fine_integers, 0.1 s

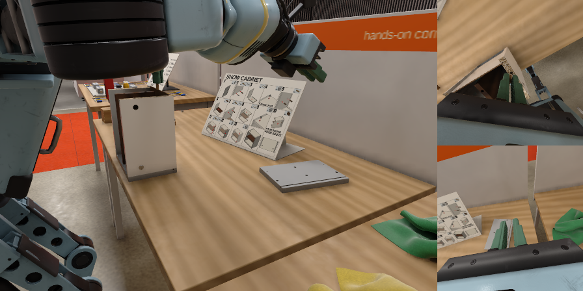R 594 -392 1083, 86 8 -50, 9 -100 0, 14. L 352 -48 1053, 0 0 -100, -71 -71 0, 6. Base. Camera 118 -834 1139, 45 83 -33, 88 -48 1
59424,-39185,108251,-26812,-1252,-15445,1366,35162,-4767,105286,29027,-12009,59,630,0,0,0

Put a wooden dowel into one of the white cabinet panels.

59394,-39201,108234,-26815,-1254,-15450,1366,35123,-4727,105098,29028,-12022,55,0,-5,1,0
